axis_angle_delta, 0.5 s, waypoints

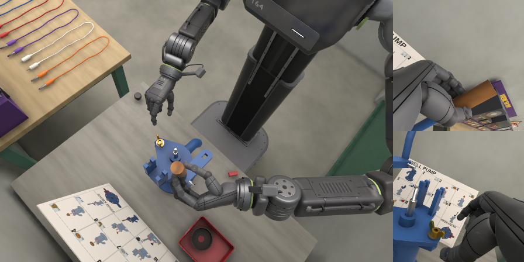R 402 -103 272, 35 37 -86, 93 -1 38, 33, tips 12 8 104, 12 70 105, 5 37 63, -9 34 55, -18 32 50. L 518 77 460, 3 -99 13, -96 1 29, 19, tips 12 -22 104, 17 -53 105, 3 -55 105, -11 -56 102, -24 -51 92. Base. Camera 616 144 962, -34 -20 -92, -68 73 9

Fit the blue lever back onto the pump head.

right position: 0.0 -0.1 0.0; gripper: 3.3; thumb: 0.0 0.0 0.0; index: 0.1 0.1 0.0; middle: 0.0 0.0 0.0; ring: 0.0 0.0 0.0; little: 0.1 0.0 -0.1
left position: 3.3 -7.3 -0.4; rotation: 0.45 0.77 0.45 0.3; gripper: 0.4; thumb: 0.8 -2.4 -0.8; index: 0.0 1.0 -0.3; middle: 0.0 0.7 -0.3; ring: 0.0 0.4 -0.1; little: 0.1 0.3 -0.1
base: 0.0 0.0 0.0
